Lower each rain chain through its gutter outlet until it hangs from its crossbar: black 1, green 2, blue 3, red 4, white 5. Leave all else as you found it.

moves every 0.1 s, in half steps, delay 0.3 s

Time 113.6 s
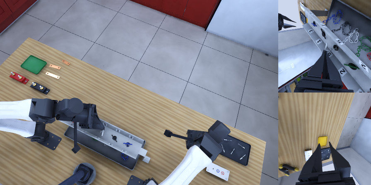C564 R562702294525592531510466593028 L469698303577563510436575517002

hold
L496486498
L488472501
L477446506502502499500
L470424520502500506511
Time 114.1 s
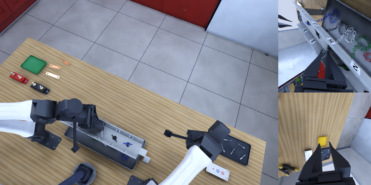C564 R562702294525592531510466593028 L467702304576564509435574518015

L476418553504494519500
L483432589505486535500
L482462616503482551500
L474490629500482560500
L460516619494486559500
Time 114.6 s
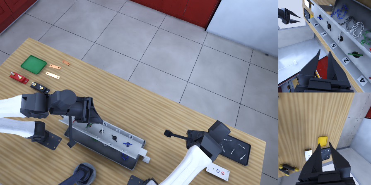C564 R562702294525592531510466593028 L466687310578561513438576517026

L452532600491490554500
L452538571488496547500
L459536550489498537500
L468526527
L476518511494502516500
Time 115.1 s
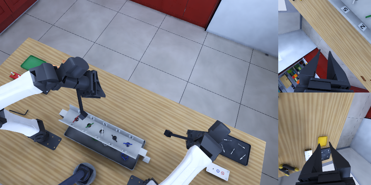C564 R562702294525592531510466593028 L465683337555580525417555506026

hold
L492506496
hold
hold
hold
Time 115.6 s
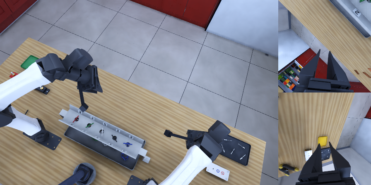C564 R562702294525592531510466593028 L462686341546586523412547503026

hold
hold
hold
hold
hold
